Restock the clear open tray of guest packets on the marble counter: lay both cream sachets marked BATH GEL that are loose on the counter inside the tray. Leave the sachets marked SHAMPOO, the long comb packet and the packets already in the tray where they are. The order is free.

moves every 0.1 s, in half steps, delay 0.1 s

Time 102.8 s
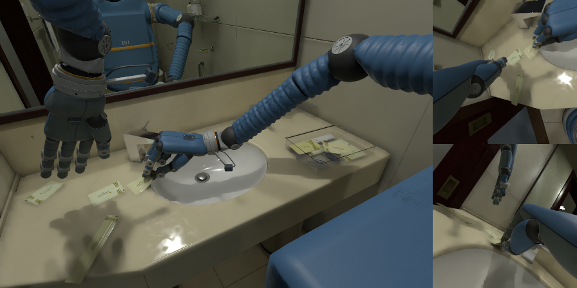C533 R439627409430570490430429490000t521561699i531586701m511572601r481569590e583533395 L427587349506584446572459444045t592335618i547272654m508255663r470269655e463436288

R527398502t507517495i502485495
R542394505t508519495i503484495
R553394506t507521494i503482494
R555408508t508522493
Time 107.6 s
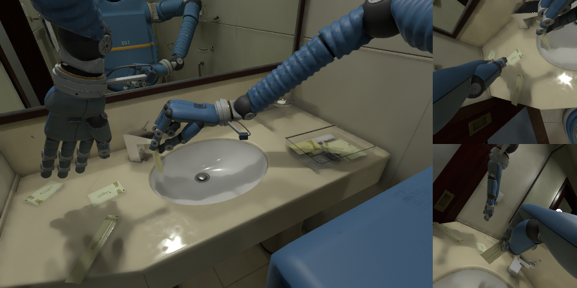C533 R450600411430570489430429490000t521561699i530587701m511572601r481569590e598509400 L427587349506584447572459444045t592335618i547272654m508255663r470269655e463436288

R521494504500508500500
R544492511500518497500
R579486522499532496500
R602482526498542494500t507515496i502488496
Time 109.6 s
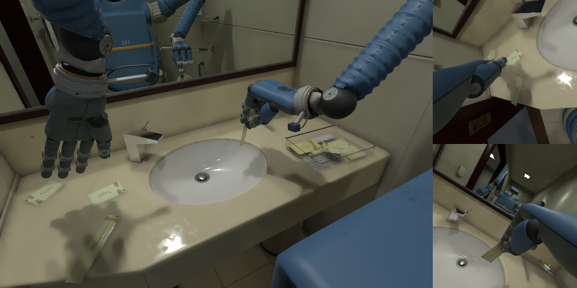C533 R527592435465582545454443568000t519561699i530585701m511572601r481569590e641477392 L428587349506584446572459444045t592335618i547272654m508255663r470269655e462437289

R626490546497554492500e503476488
R628492546498554494500e507486492
R631496547496556495500e511494494
R631496547498556497500e510498497
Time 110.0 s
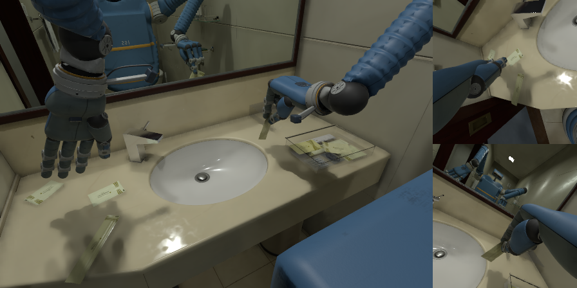C533 R547591442480585550473447580000t518561699i530585700m511572601r481569590e644473389 L427587349506584446572459444045t592335618i547272654m508255663r470269655e462437289

R632498548498556497500e513502497
R631496550498554497500e514504499
R632496551498554497500e514504499
R632496551498554497500e514506499
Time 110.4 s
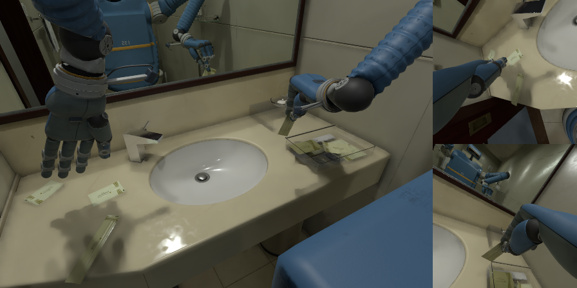C533 R568592449495586550496450586000t518561699i530584700m511572601r481569590e649473388 L428587349506584446572459444045t592335618i547272654m508255663r470269655e462437289

R634496550498556497500e513508500
R634496550498556497500e516512500
R633496553498556497500e512514503
R633496553498554497500e512514503
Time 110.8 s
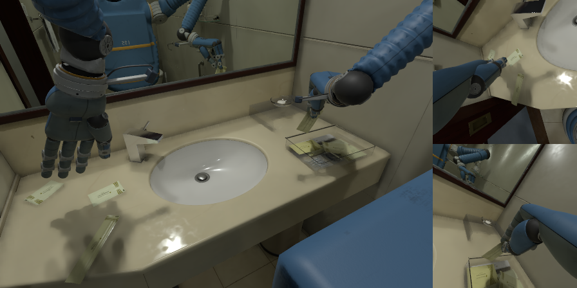C533 R589593455509588547520452585000t517561699i530584700m511572601r481569590e655474387 L428587349506584446572459444045t592335618i547272654m508255663r470269655e462437289

R632498554500554497500e505518506
R626502553500554497500e499524511
R612510549500552497500e488530517
R592514542500546497500e479532522
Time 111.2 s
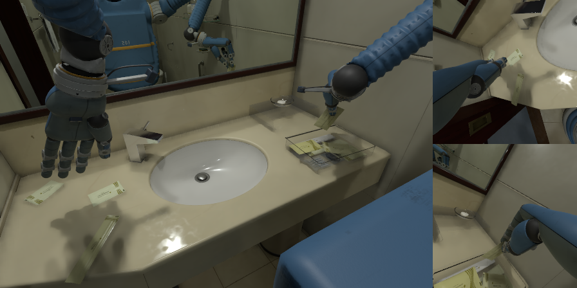C533 R610594462521589540543454578000t517561699i531584700m511572601r481569590e659476386 L428587349506584447572459444045t592335618i547272654m508255663r470269655e462437289

R567516534502536496500
R545512525505526496500
R526506517505516496500
R514500512
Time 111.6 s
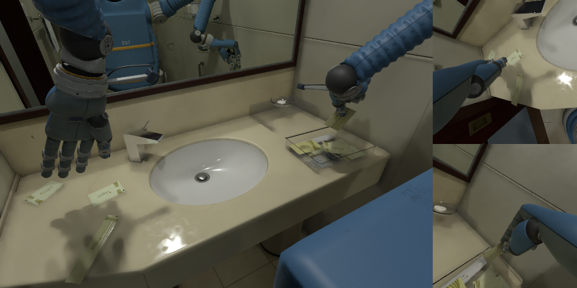C533 R621598467529589535557455569000t517561699i531584700m511572601r481569590e658479388 L428587349506584447572459444045t592335618i547272654m508255663r470269655e462436289

R507494505
Rt511521494i502486495
Rt511516496i502490497m500500499
Rt510514497i501492498
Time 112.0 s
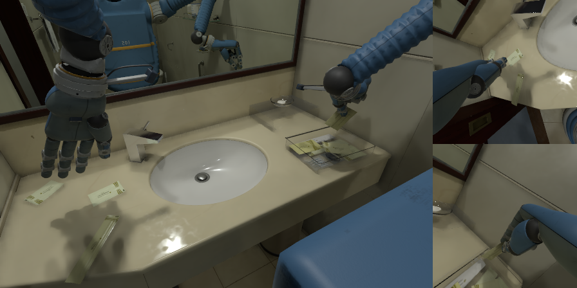C533 R623598468531589535558454567000t517561699i531584700m511572601r481569590e657480389 L428587349506584446572459444045t592335618i547272654m508255663r470269655e462436289

hold
hold
R499496498500502500500t510515497
R498496497m500500501
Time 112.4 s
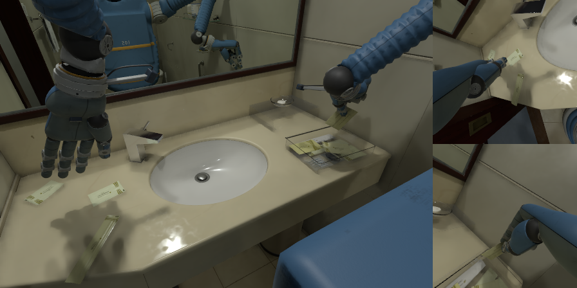C533 R623598468531588535558453567000t517560699i531584700m511572600r481569590e657480389 L428587349506584446572459444045t592335618i547272654m508255663r470269655e462436289

hold
R498494497i502491497
hold
Ri501491497
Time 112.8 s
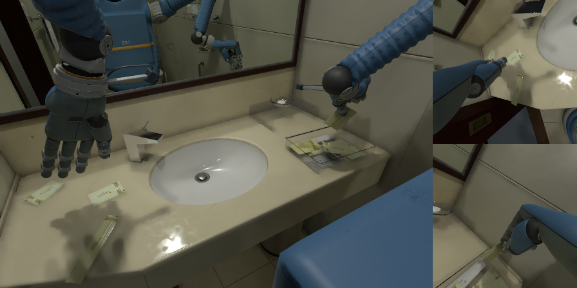C533 R622598468531589535559453566000t517561699i531584701m511572601r481569590e656480390 L428587349506584446572459444045t592335618i547272654m508255663r470269655e462436289

hold
hold
hold
hold
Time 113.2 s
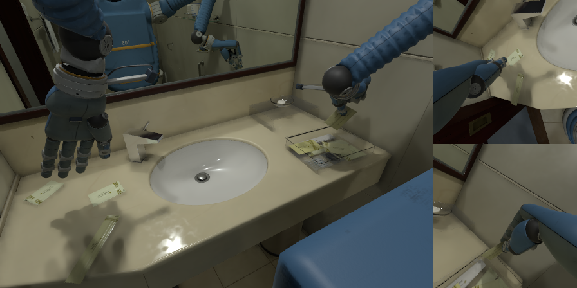C533 R622598468531589535559454566000t517562699i531585701m511572601r481569590e656480390 L428587349506584446572459444045t592335618i547272654m508255663r470269655e462436289

hold
hold
hold
hold
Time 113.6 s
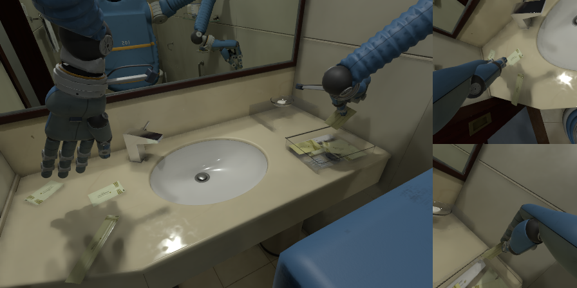C533 R622598468531589535559454566000t517562699i531585701m511572601r481569590e656480389 L428587349506584446572459444045t592335618i547272654m508255663r470269655e462436289

hold
hold
hold
hold
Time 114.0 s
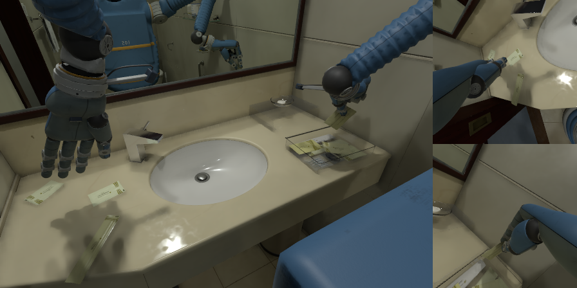C533 R622598468531589535559454566000t517562699i531585701m511572601r481569590e656480389 L428587349506584446572459444045t592335618i547272654m508255663r470269655e462436289

hold
hold
hold
hold
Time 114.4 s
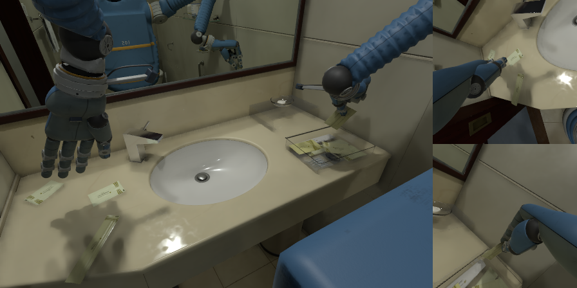C533 R622598468531589535559454566000t517562699i531585701m511572601r481569590e656480389 L428587349506584446572459444045t592335618i547272654m508255663r470269655e462436289

hold
hold
hold
hold
hold
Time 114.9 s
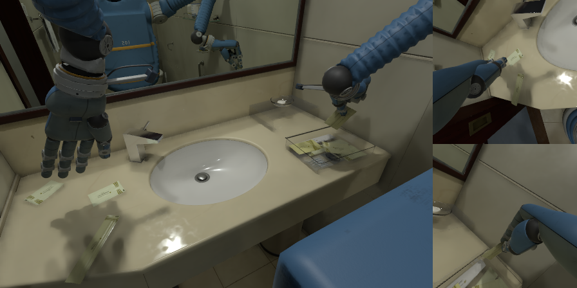C533 R622598468531589535559454566000t517562699i531585701m511572601r481569590e656480389 L428587349506584446572459444045t592335618i547272654m508255663r470269655e462436289

hold
hold
hold
hold
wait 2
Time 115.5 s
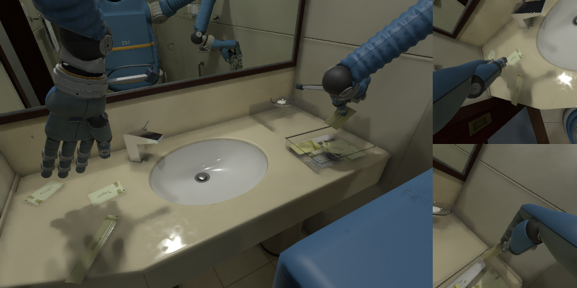C533 R622598468531589535559454566000t517562699i531585701m511572601r481569590e656480389 L428587349506584446572459444045t592335618i547272654m508255663r470269655e462436289

hold
hold
hold
hold
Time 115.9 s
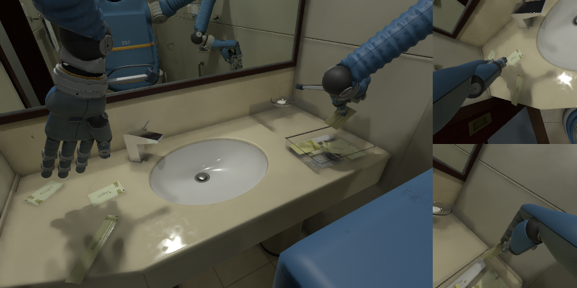C533 R622598468531589535559454566000t517562699i531585701m511572601r481569590e656480389 L428587349506584446572459444045t592335618i547272654m508255663r470269655e462436289

hold
hold
hold
hold
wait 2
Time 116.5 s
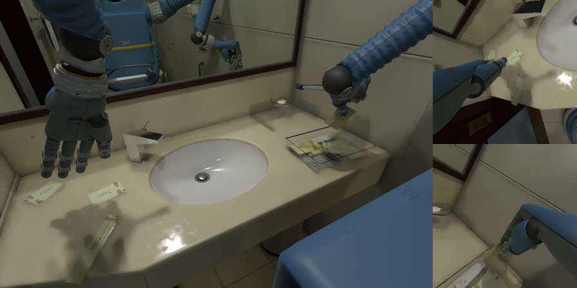C533 R622598468531589535559454566000t517562699i531585701m511572601r481569590e656480389 L428587349506584446572459444045t592335618i547272654m508255663r470269655e462436289

hold
hold
hold
hold
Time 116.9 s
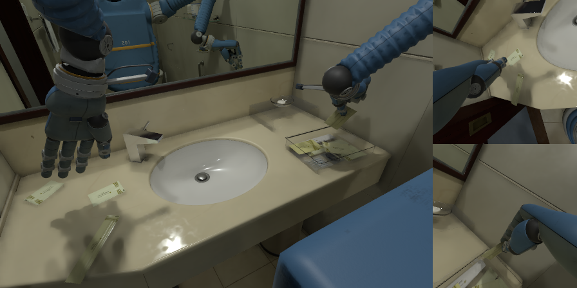C533 R622598468531589535559454566000t517562699i531585701m511572601r481569590e656480389 L428587349506584446572459444045t592335618i547272654m508255663r470269655e462436289

R503506498
R509516498
R517532499
R522542498
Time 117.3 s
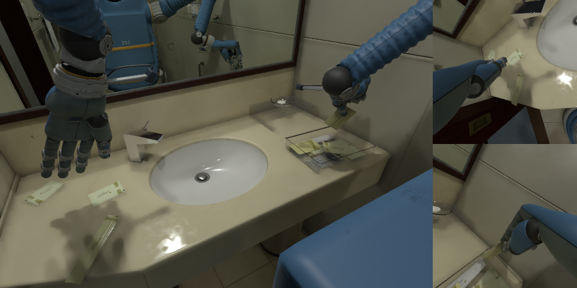C533 R623599468531589535559454566000t517562699i531585701m511572601r481569590e656481390 L428587349506584447572459444045t592335618i547272654m508255663r470269655e462436289

R520550490
R515552478
R509546463
R504538451e493532513
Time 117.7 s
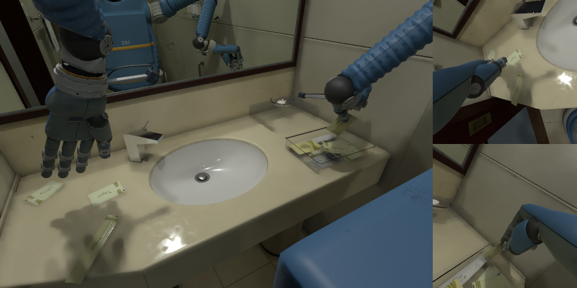C533 R626607468531589535559454566000t517562699i531585701m511572601r481569590e656485391 L428587349506584447572459444045t592335618i547272654m508255663r470269655e462436289

R501534443
R498534443
R495538442500500500500t510516496i502488496
R493540447t510517496i502487496
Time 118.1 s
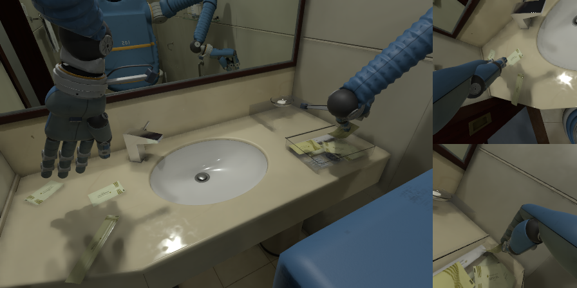C533 R626613460531588535559453566000t517562699i531585701m511572601r481569590e655488393 L428587349506584446572459444045t592335618i547272654m508255663r470269655e462437289

R493540452502500499500t510514497i501490497
R493536459503500498500t510515497i501489497
R495530468502500496500t510515497i501490497
R496522475502500496500
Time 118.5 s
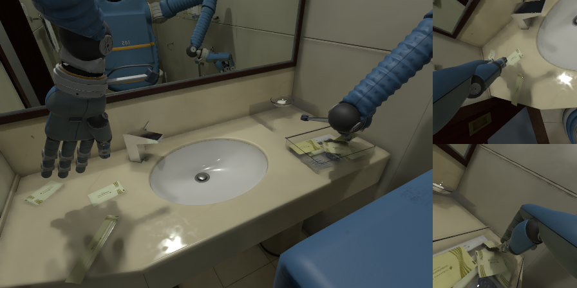C533 R625619453531588536558452566000t517561699i531584701m511572601r481569590e652493395 L428587349506584447572459444045t592335618i547272654m508255663r470269655e462437289

R498512484
hold
hold
hold
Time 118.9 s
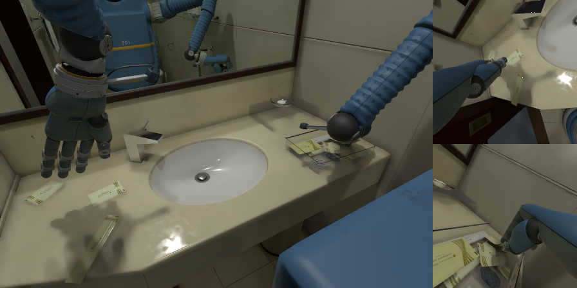C533 R625623450533587538557450565000t517561699i531584701m511572601r481569590e648496397 L428587349506584446572459444045t592335618i547272654m508255663r470269655e462437289

hold
hold
hold
hold
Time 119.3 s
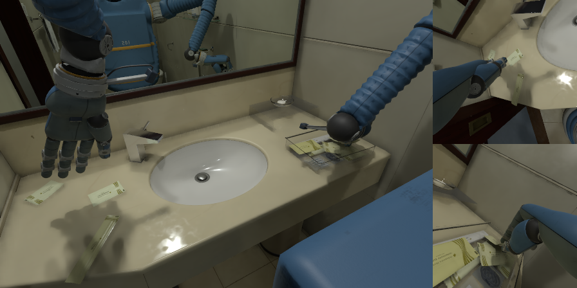C533 R625623450533587537557451565000t517561699i531584701m511572601r481569590e648496397 L428587349506584446572459444045t592335618i547272654m508255663r470269655e462437289

hold
hold
hold
hold
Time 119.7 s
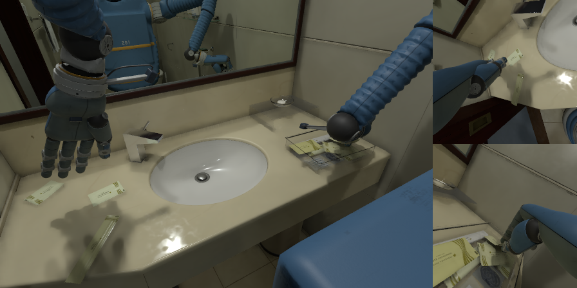C533 R625623450533587537557451565000t517561699i531584701m511572601r481569590e648496397 L428587349506584446572459444045t592335618i547272654m508255663r470269655e462437289

hold
hold
hold
hold
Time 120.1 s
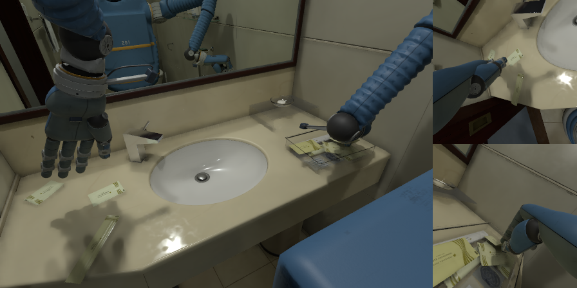C533 R625623450533587537557451565000t517561699i531584701m511572601r481569590e648496397 L428587349506584446572459444045t592335618i547272654m508255663r470269655e462437289

hold
hold
hold
hold
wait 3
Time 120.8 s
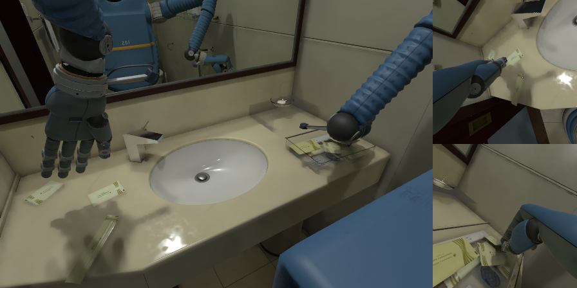C533 R625623450533587537557451565000t517561699i531584701m511572601r481569590e648496397 L428587349506584446572459444045t592335618i547272654m508255663r470269655e462437289

hold
hold
hold
hold
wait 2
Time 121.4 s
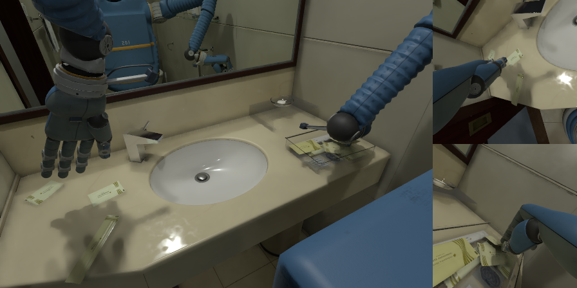C533 R625623450533587537557451565000t517561699i531584701m511572601r481569590e648496397 L428587349506584446572459444045t592335618i547272654m508255663r470269655e462437289

hold
hold
hold
hold
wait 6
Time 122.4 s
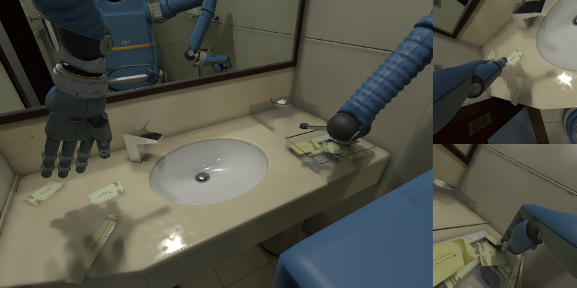C533 R625623450533587537557451565000t517561699i531584701m511572601r481569590e648496397 L428587349506584446572459444045t592335618i547272654m508255663r470269655e462437289

hold
hold
hold
hold
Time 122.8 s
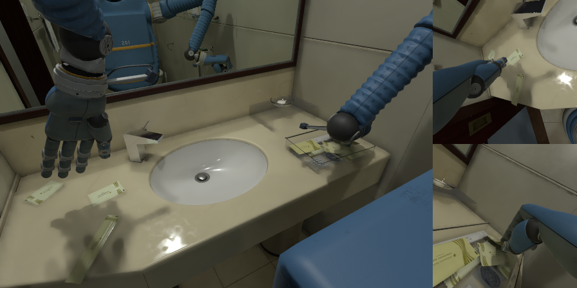C533 R625623450533587537557451565000t517561699i531584701m511572601r481569590e648496397 L428587349506584446572459444045t592335618i547272654m508255663r470269655e462437289

Rt509514496i501491497
Rt509506498i500499499m500499505r500498504
Rt509492499i498512500m500497512r500498508
Rt509485499i497523500m499501512r500496514
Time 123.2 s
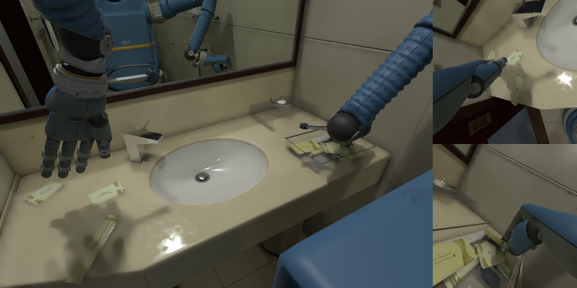C533 R625623450533587537557451565000t518559699i531582700m511571605r481568592e648496397 L428587349506584446572459444045t592335618i547272654m508255663r470269655e462437289

Rt505484499i497523499m499500510r500497511
Rt501490500i499513500m500500504r500499508
Rm500500503r500500503
Rm500500503
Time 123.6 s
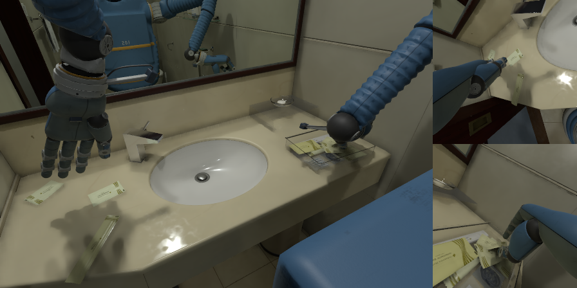C533 R625623450533587537557451565018t527544698i528606700m511570617r481565606e648496397 L428587349506584446572459444045t592335618i547272654m508255663r470269655e462437289

hold
Rm500499502
hold
R498496494
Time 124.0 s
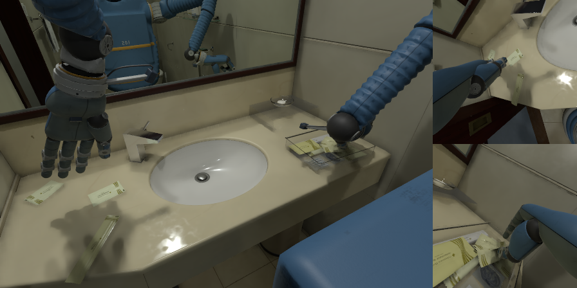C533 R625623450533587537557451565019t527544698i528606700m511570620r481565606e648496397 L428587349506584446572459444045t592335618i547272654m508255663r470269655e462437289

R498496491
R494494487
R494492482
R490486480
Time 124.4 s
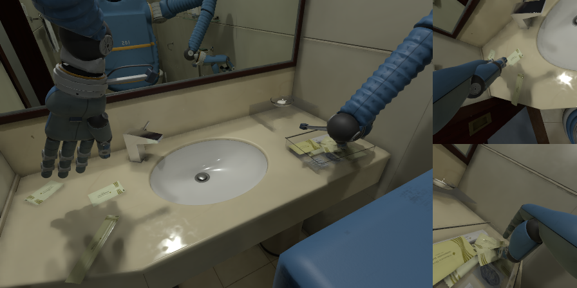C533 R624623449533587537557451565019t527544698i528606700m511570620r481565606e648496397 L428587349506584446572459444045t592335618i547272654m508255663r470269655e462437289

R487480477
R483468475
R480456475
R477438480e498470491
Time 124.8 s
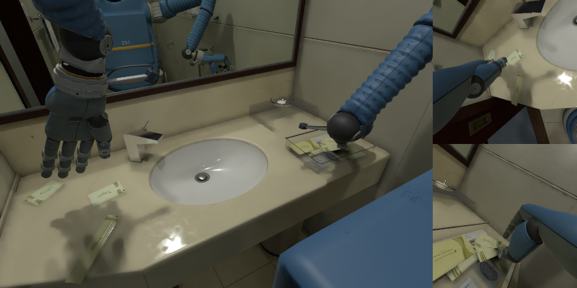C533 R622620446532587537557451565019t527544698i528606700m511570620r481565606e647494397 L428587349506584446572459444045t592335618i547272654m508255663r470269655e462437289

R472422487e503462488
R464406490e496444482
R453396492500500500500e464418477
R430406492500496500500e441420480
